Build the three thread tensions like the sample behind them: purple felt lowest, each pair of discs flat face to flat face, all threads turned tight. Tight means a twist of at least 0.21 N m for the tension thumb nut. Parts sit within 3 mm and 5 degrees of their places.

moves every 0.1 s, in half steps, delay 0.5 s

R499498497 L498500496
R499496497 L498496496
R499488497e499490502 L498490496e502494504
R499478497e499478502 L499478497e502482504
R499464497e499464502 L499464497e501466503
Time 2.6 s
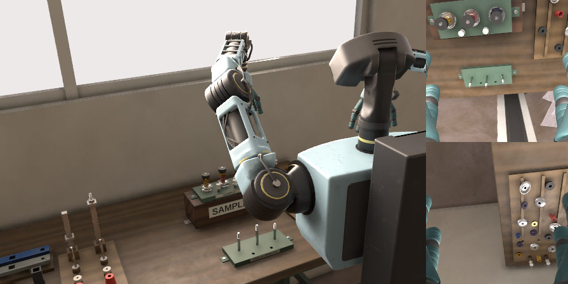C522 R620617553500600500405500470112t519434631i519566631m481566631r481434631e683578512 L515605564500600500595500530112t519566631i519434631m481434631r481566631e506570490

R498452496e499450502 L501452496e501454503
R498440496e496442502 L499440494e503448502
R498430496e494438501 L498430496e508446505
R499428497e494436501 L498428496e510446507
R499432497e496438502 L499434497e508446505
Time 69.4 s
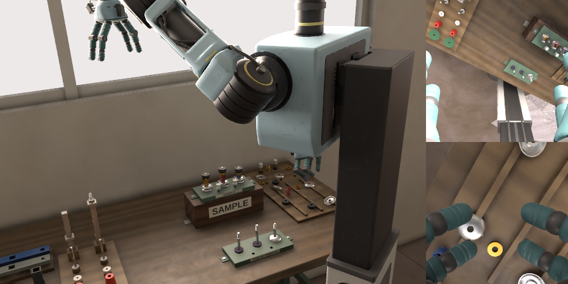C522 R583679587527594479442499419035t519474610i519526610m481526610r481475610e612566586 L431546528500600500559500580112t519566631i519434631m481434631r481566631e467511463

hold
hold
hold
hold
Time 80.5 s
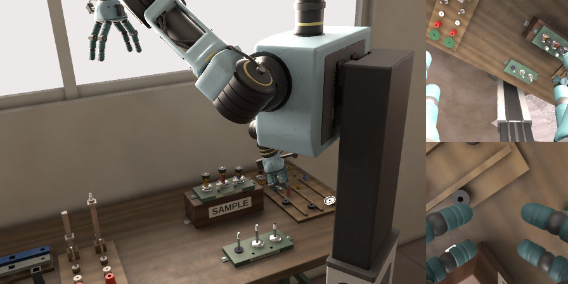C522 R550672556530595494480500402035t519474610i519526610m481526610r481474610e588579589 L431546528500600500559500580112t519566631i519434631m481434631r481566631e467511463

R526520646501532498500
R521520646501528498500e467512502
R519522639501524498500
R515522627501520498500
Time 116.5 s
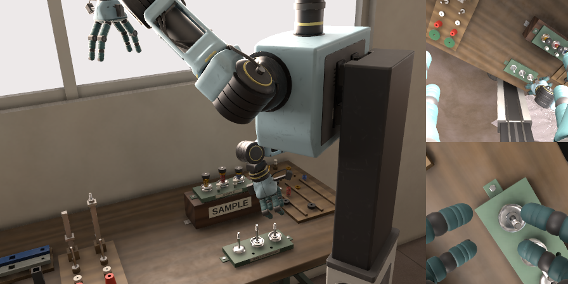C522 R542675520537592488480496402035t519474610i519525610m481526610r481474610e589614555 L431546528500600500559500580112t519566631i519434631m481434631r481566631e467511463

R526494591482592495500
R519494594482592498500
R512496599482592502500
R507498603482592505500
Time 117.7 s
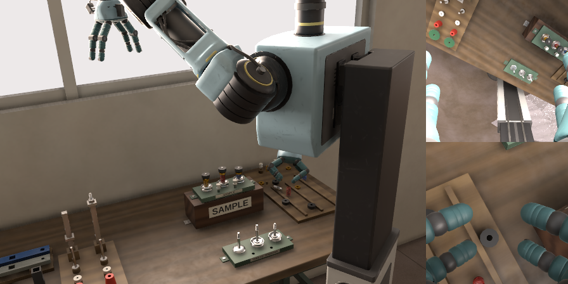C522 R554672564477575438403483516035t519474610i519525610m481526610r481474610e623595561 L431546528500600500559500580112t519566631i519434631m481434631r481566631e467511463

R493528522
hold
hold
hold
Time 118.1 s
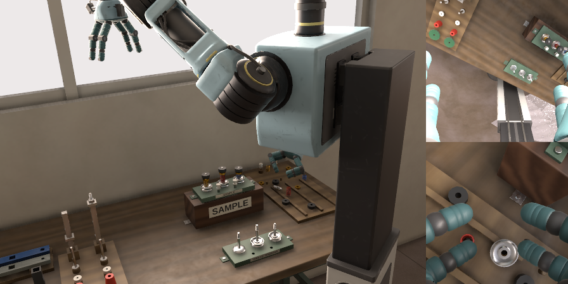C522 R552675584448569450419480556035t519474610i519525610m481526610r481474610e622598558 L431546528500600500559500580112t519566631i519434631m481434631r481566631e467511463

hold
hold
hold
hold
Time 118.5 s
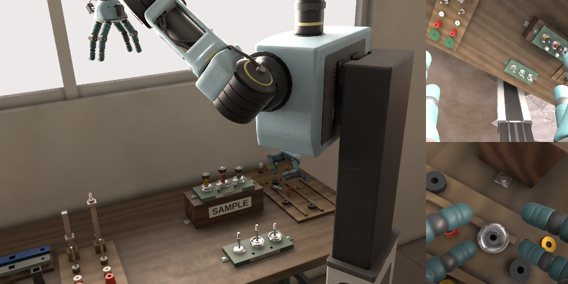C522 R551679589443568454425480563035t519474610i519525610m481526610r481474610e617602559 L431546528500600500559500580112t519566631i519434631m481434631r481566631e467511463

hold
R501498496
hold
hold
R499498497
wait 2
R494512494505504496500
R491526492507506493500
R486544488510508488500
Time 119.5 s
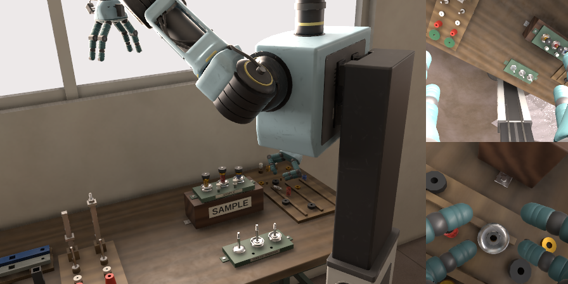C522 R550679589443568454425479563035t519474610i519525610m481526610r481474610e617602558 L431546528500600500559500580112t519566631i519434631m481434631r481566631e467511463

R486552488512508489500
R488548490
R491540492506504494500
R494524494502500497500
R498512496501498498500t500505499i500495499m500495499r500505499
R499504497501496498500t500511499i500489499m500489499r500511499
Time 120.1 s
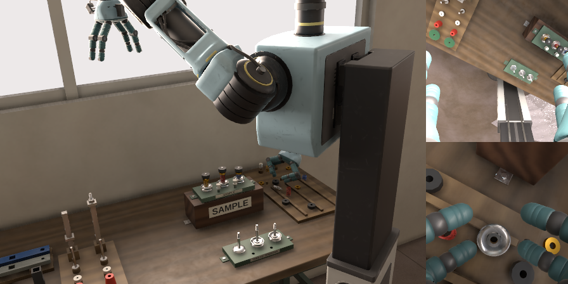C522 R549683588444571457426480564035t519474610i519525610m481526610r481474610e616603558 L431546528500600500559500580112t519566631i519434631m481434631r481566631e467511463

hold
R501498498500496500500t500501499i500497498m500497498r500502498
R501500496500496500500t500501498i500496497m500494496r500506496
R499500497500494500500t500501498i500496497m500493495r500507496
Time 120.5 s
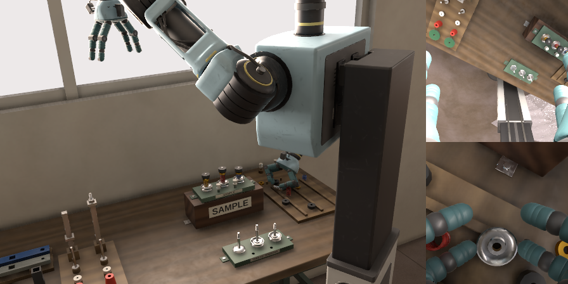C522 R548690587446574461426480565035t519474610i519525610m481526610r481474610e614605556 L431546528500600500559500580112t519566631i519434631m481434631r481566631e467511463

R499498497t500504498i500494498m500491496r500508496
R501490498m500491496r500509496
R504476498i500497499
R504458498
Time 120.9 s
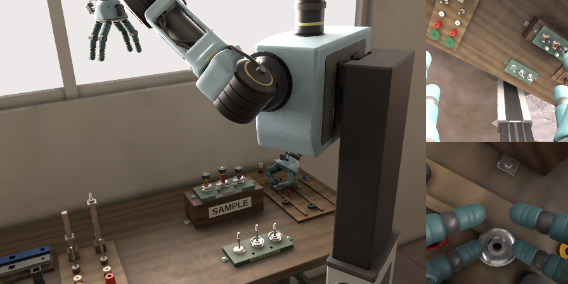C522 R548690587447575460425481563016t519484609i519516609m481520610r481480610e613606557 L431546528500600500559500580112t519566631i519434631m481434631r481566631e467511463

R503442499m500491495
R504442498
R501450498
hold
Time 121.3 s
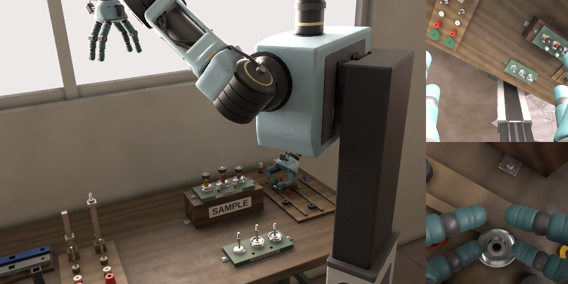C522 R548690587448575459424481562010t519485607i519512606m481520609r481480609e613606557 L431546528500600500559500580112t519566631i519434631m481434631r481566631e467511463

R499482497
hold
hold
hold
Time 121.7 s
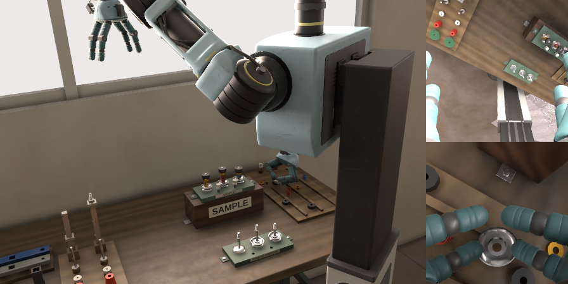C522 R548683587448575459424481561009t519486607i519511606m481520610r481480610e617602558 L431546528500600500559500580112t519566631i519434631m481434631r481566631e467511463

hold
R501484491
R500470481
R499456451501500498500
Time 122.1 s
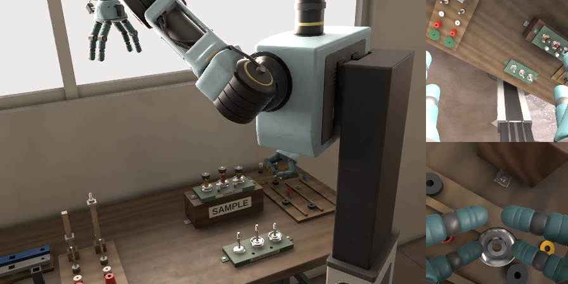C522 R548679587448575459424481561009t519486607i519511606m481520610r481480610e619601558 L431546528500600500559500580112t519566631i519434631m481434631r481566631e467511463

R497452421502500497500
R493458387504500493500
R487468367505500489500
R479478357506500487500
R472484353507500486500
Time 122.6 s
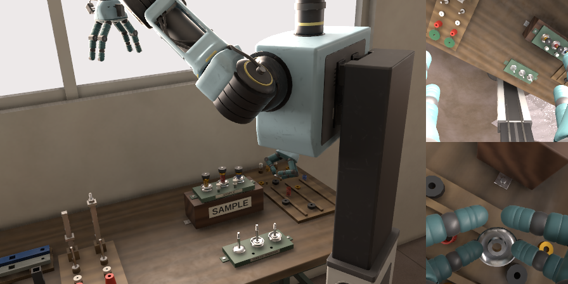C522 R548678586448575459423481561009t519486607i519511606m481520610r481480610e621600557 L431546528500600500559500580112t519566631i519434631m481434631r481566631e467511463

R468490352505500484500
R461492352507500483500
R453496357507500483500e481542459
R444496360508500481500e464560450
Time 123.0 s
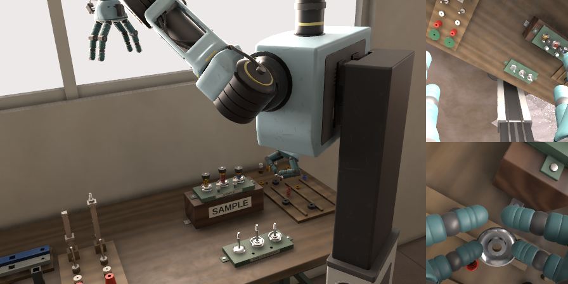C522 R547671572451578461423482561009t519486607i519511606m481520610r481480610e629595552 L431546528500600500559500580112t519566631i519434631m481434631r481566631e467511463

R433498365509500482500e446574440
R425498370509500482500
R418498374509500482500
R411498377509500482500
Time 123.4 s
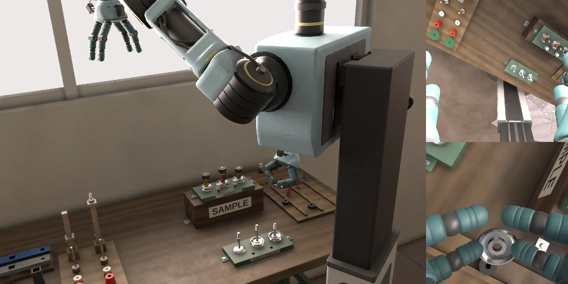C522 R543670550458583464421487561009t519486607i519511606m481520610r481480610e633594547 L431546528500600500559500580112t519566631i519434631m481434631r481566631e467511463

R405498382508500484500
R400498386507500486500
R402502395506498487500
R408506406505498489500
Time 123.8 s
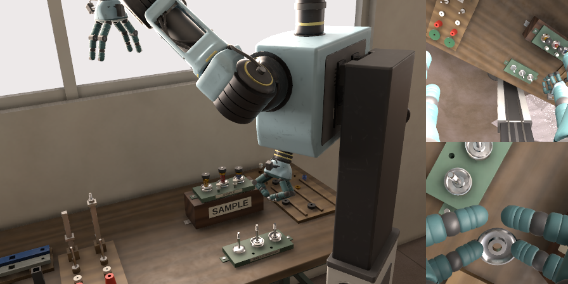C522 R534670528467589467420492560009t519486607i519511606m481520610r481480610e626604539 L431546528500600500559500580112t519566631i519434631m481434631r481566631e467511463

R427508428
R448510452
R473508472
hold
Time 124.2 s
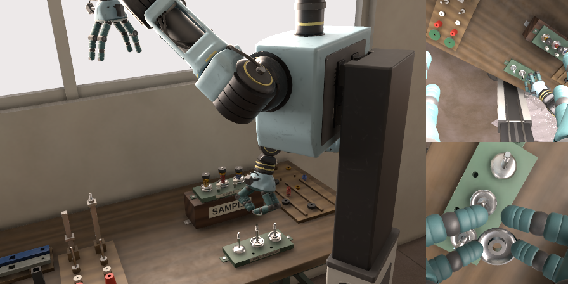C522 R520671510476593472420497560009t519486607i519511606m481520610r481480610e609616528 L431546528500600500559500580112t519566631i519434631m481434631r481566631e467511463

hold
hold
hold
hold
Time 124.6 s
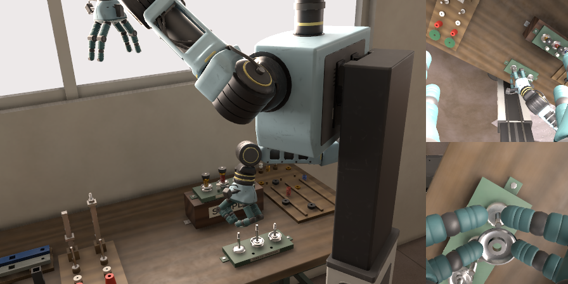C522 R507672498481595474420500559009t519486607i519511606m481520610r481480610e594620521 L431547527500600500559500580112t519566631i519434631m481434631r481566631e467511463

hold
hold
R504500501
hold
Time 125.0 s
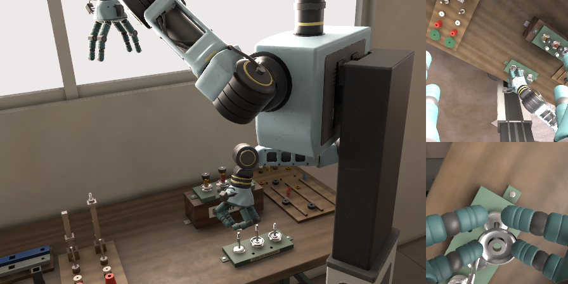C522 R505673496481594473420500559009t519486607i519511606m481520610r481480610e592620520 L431546527500600500559500580112t519566631i519434631m481434631r481566631e467511463

hold
R502500501
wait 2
R501512498509500494500
R499522497515500488500
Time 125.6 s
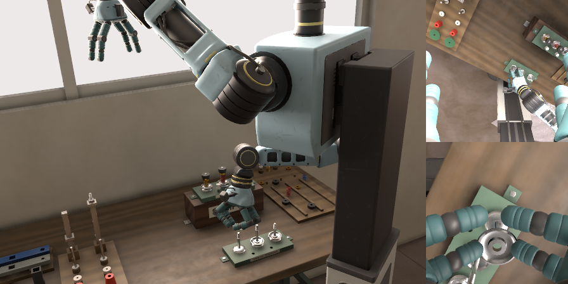C522 R506673496480594473420500559009t519486607i519511606m481520610r481480610e592620520 L431546527500600500559500580112t519566631i519434631m481434631r481566631e467511463

R499528494515500488500
R499528497
R501532498
R501540498
R503554499
R503562499
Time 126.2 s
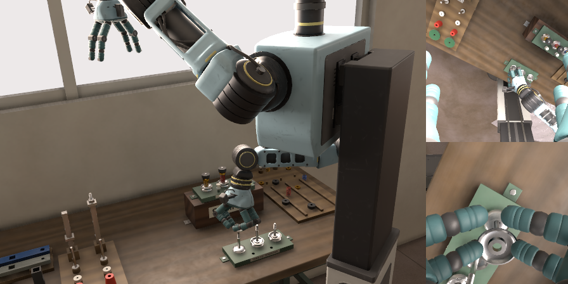C522 R506675496483596476420500559009t519486607i519511606m481520610r481480610e591621520 L431546527500600500559500580112t519566631i519434631m481434631r481566631e467511463

R503558499
R503548499
R502528501t500497501i500504502m500495497r500506497
Rt500492502i500510503m500501499r500499499
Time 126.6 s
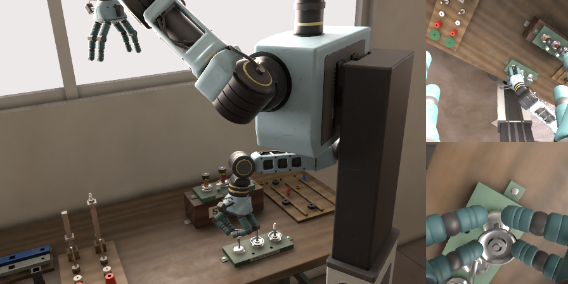C522 R505680496486597480420501559009t519486607i519511606m481520610r481480610e589621519 L431546527500600500559500580112t519566631i519434631m481434631r481566631e467511463

Rt500489503i500514504m500506500r500495500
Rt500491503i500512504m500507501r500494501
R503500499i500508502
Rm500503501
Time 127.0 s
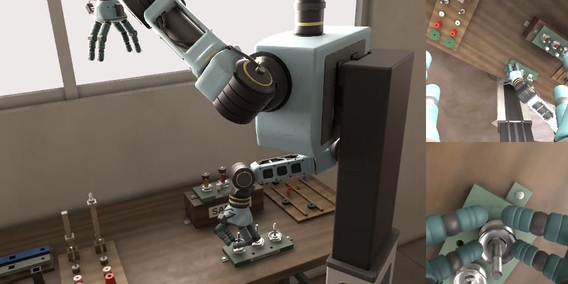C522 R505689496486597480420501559009t519486607i519511606m481520610r481480610e587621519 L431546527500600500559500580112t519566631i519434631m481434631r481566631e467511463

Rr500499500
hold
hold
R501486498
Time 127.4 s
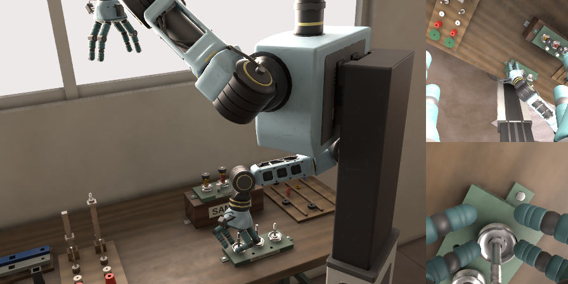C522 R506691496486597480420500559029t519476609i519522609m481523609r481477610e587621519 L431546527500600500559500580112t519566631i519434631m481434631r481566631e467511463

R501468498
R501436498
R500410500
R500398500
R503400499
R503420499
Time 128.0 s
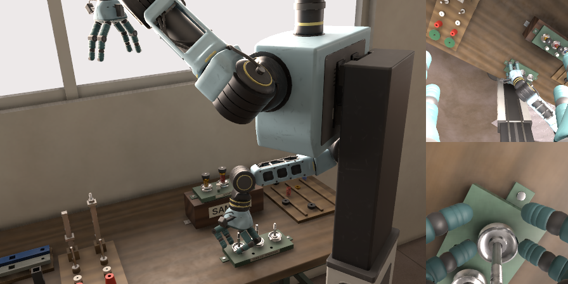C522 R506691496486597480420500559035t519474610i519526610m481526610r481474610e587621519 L431546527500600500559500580112t519566631i519434631m481434631r481566631e467511463

R503442499
R501466498
R501482498
hold
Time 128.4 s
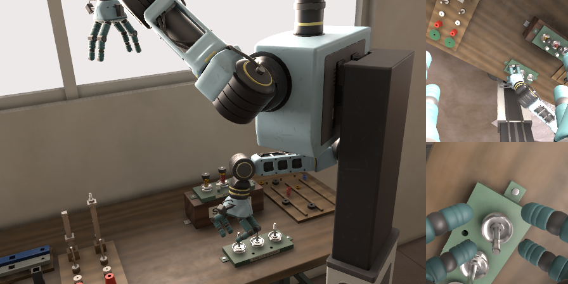C522 R505679496486597480420500559035t519474610i519526610m481526610r481474610e589621519 L431546527500600500559500580112t519566631i519434631m481434631r481566631e467511463

hold
hold
hold
Rt500498502i500502502m500502502r500498502
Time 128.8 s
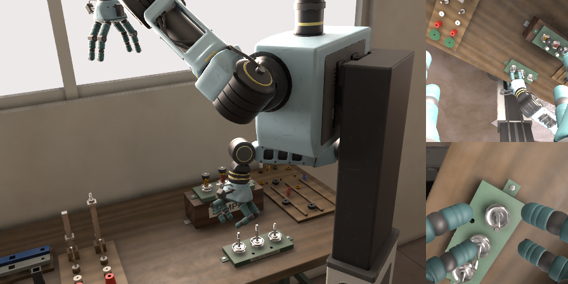C522 R506669496486597480420500559035t519474610i519526610m481526610r481474610e589621518 L431546527500600500559500580112t519566631i519434631m481434631r481566631e467511463

Rt500489512i500510512m500510512r500489512
Rt500476519i500525520m500525520r500475520
Rt500469518i500534518m500534518r500466518
Rt500471510i500530511m500530511r500470511
Ri500517504m500517504r500483504
Ri500509500m500509500r500491500
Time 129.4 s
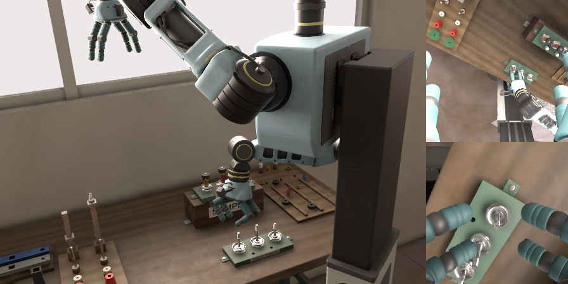C522 R506668496486597480420500559036t519474611i519526610m481526611r481474610e589621518 L431546527500600500559500580112t519566631i519434631m481434631r481566631e467511463

Ri500504500
hold
R505492503t500511500i500488500m500489500r500512500
R509478508t500511499i500488500r500512500
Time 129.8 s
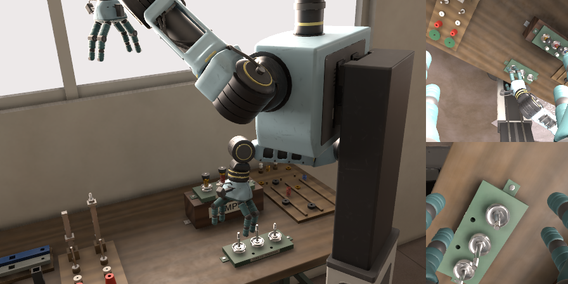C522 R506668496486597480420500559098t519442631i519557631m481557631r481443631e589621518 L431546527500600500559500580112t519566631i519434631m481434631r481566631e467511463

R522466524500496500500t500510499i500489500m500489500r500511500
R543456547501486498500t500509499i500490499m500490499r500510499
R561456571504472498500t500511500i500489500m500490500r500511500
R575462593504458498500t500512500i500489500m500489500r500511500
R583470607507446497500t500512500i500489500m500489500r500512500
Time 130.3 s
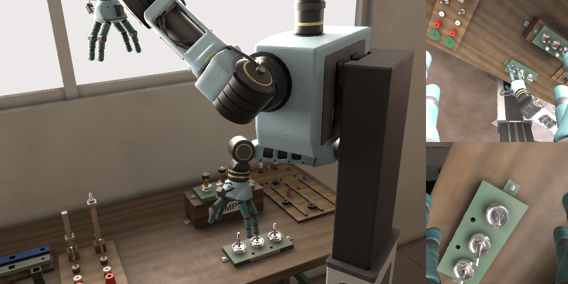C522 R506667496486597480420500559111t519437632i519564631m481564631r481437631e589621518 L431546527500600500559500580112t519566631i519434631m481434631r481566631e467511463

R587478615507440497500t500512500i500489500m500489500r500511500
R586484621507434497500t500512500i500489500m500489500r500511500
R583490624507428497500t500512500i500489500m500489500r500512500
R578494625508424498500t500512500i500488500m500488500r500512500
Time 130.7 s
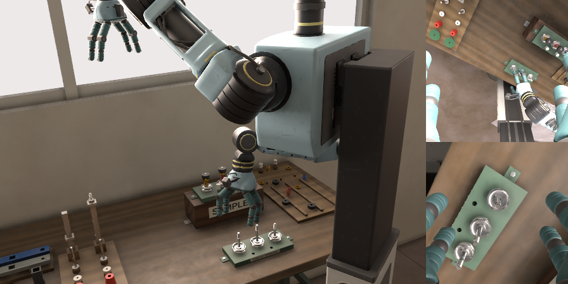C522 R511662502487597480416500555082t519451631i519549631m481550631r481451631e593621522 L431546527500600500559500580112t519566631i519434631m481434631r481566631e467511463

R573496629508422498500t500511500i500488500m500488500r500512500
R566498632510422499500t500505500i500492500m500489500r500506500
R560502635510420499500t500504500i500494500m500494500r500506500
R551504637509420501500t500502499i500496499m500497499r500504499
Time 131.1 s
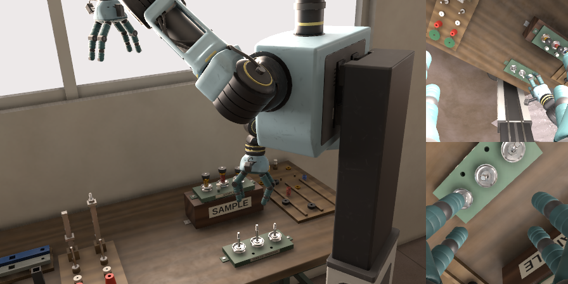C522 R523658519494598480404500528055t519466631i519537631m481538632r481464631e602618536 L431546528500600500559500580112t519566631i519434631m481434631r481566631e467511463

R542506640508418503500t500507498i500491497m500493497r500509497
R534508642508418503500t500501500i500498500m500498500r500502500
R525510644508418505500
R518514644508420505500t500497501i500502501e500448548
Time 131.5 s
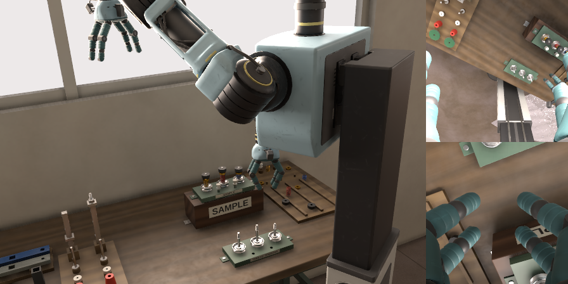C522 R535657539502599484401500487030t519478631i519524632m481525632r481476631e610609553 L431546528500600500559500580112t519566631i519434631m481434631r481566631e467511463

R510516645507422507500
R501518644507422507500
R494520644506424506500
R488522643506426506500
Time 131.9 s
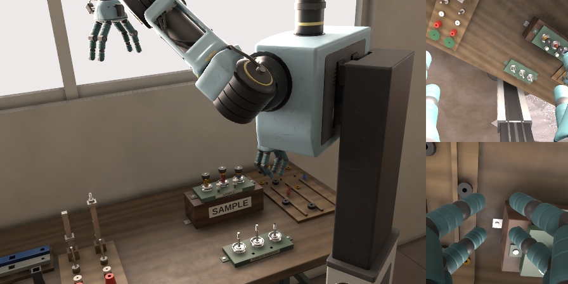C522 R542658561506599489416500446019t519483630i519518630m481519630r481482630e615597567 L431546528500600500559500580112t519566631i519434631m481434631r481566631e467511463

R481526641504430508500
R476530638504434508500
R470534636503436507500
R469540628503442507500
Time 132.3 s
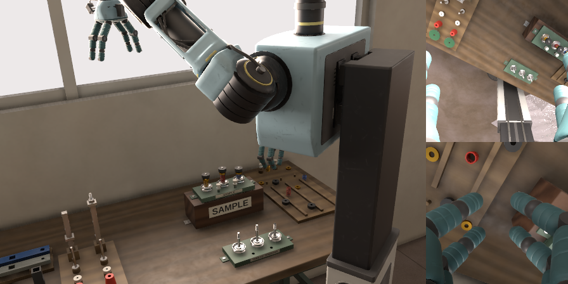C522 R544661584506600495445499416023t519480631i519520631m481520631r481480631e615589574 L431546528500600500559500580112t519566631i519434631m481434631r481566631e467511463

R466548617503448507500
R468550592502460504500
R477546561
R485536531
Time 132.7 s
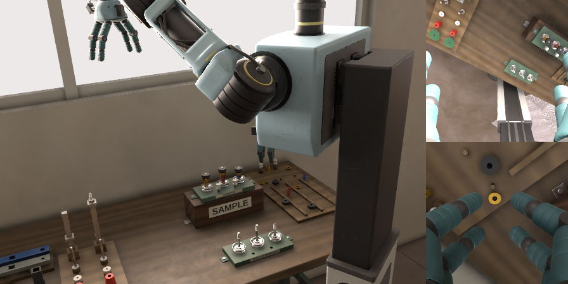C522 R542665607504600498480499402024t519480631i519520631m481520631r481480631e608590578 L431546528500600500559500580112t519566631i519434631m481434631r481566631e467511463

hold
hold
hold
hold
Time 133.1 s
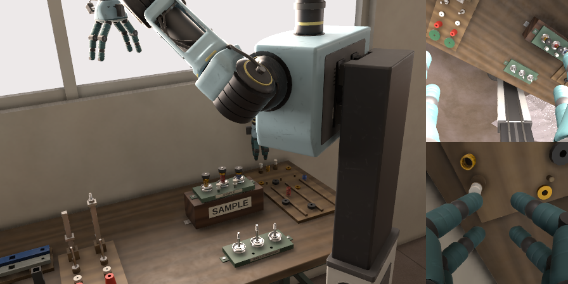C522 R537672626500600499509499400024t519480631i519520631m481520631r481480631e593594580 L431546528500600500559500580112t519566631i519434631m481434631r481566631e467511463

hold
R499498497
hold
R499504497
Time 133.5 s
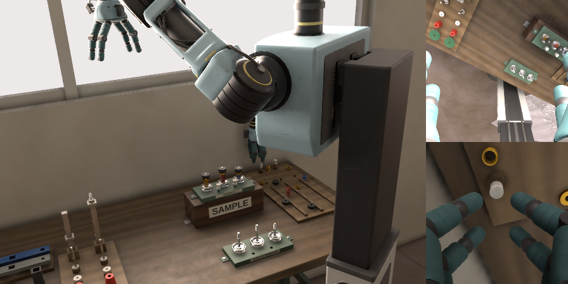C522 R535677631500600499514499401024t519480631i519520631m481520631r481480631e586595580 L431546528500600500559500580112t519566631i519434631m481434631r481566631e467511462

R499512497502504501500
R499524497502506501500
R499534497502508501500
R499538497500506500500
R499532497
R499522497
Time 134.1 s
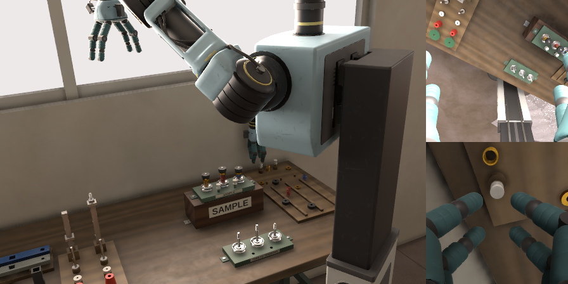C522 R535677631500600500514500401024t519480631i519520631m481520631r481480631e586595580 L431546528500600500559500580112t519566631i519434631m481434631r481566631e467511462

R499510497500498500500
Rt500505500i500495500m500494500r500506500
R502500497502496501500
R502498497502496501500t500505500i500495500m500494500
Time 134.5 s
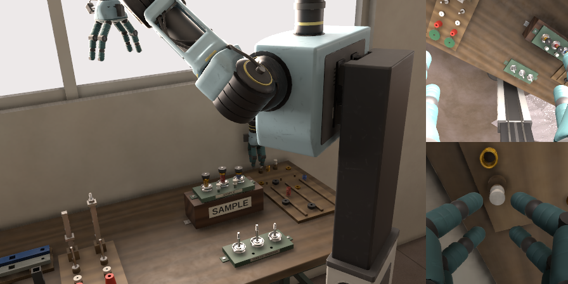C522 R535682631500600500511500401024t519480631i519520631m481520631r481480631e583597579 L431546528500600500559500580112t519566631i519434631m481434631r481566631e467511462

R502498497500496500500t500505500i500495500m500494500r500506500
R501498496500496500500t500505500i500495500m500495500
R501498496500496500500t500501500i500499500m500498500r500502500
R501494496t500504498i500493497m500493497r500507497
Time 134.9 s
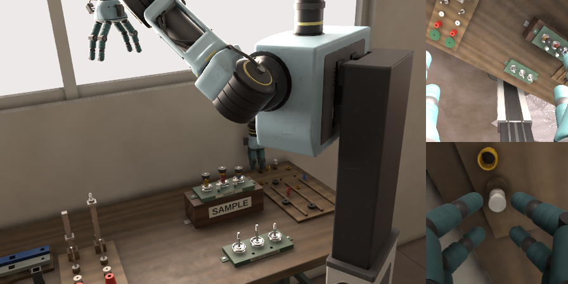C522 R535685631500600500511500401022t519481631i519519631m481519631r481481631e581597578 L431546528500600500559500580112t519566631i519434631m481434631r481566631e467511462

R502484497t500507496i500487494m500488494r500512494
R502470497500498500500t500510495i500484492m500485492r500515492
R501456498t500509496i500485493r500511494
R499448497m500489495r500510495
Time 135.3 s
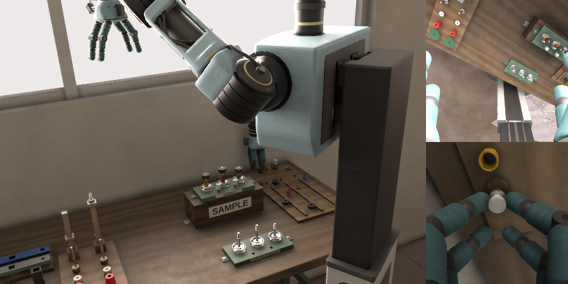C522 R535685631500600500513500401010t519487631i519514631m481512631r481488631e581597578 L431546528500600500559500580112t519566631i519434631m481434631r481566631e467511462

R501450496i500486494
R501460496
hold
hold
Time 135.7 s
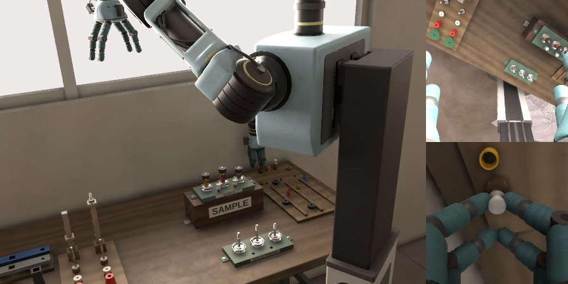C522 R535684631500600500514500401006t519489630i519512630m481506629r481494629e582597578 L431546528500600500559500580112t519566631i519434631m481434631r481566631e467511462

hold
hold
hold
hold
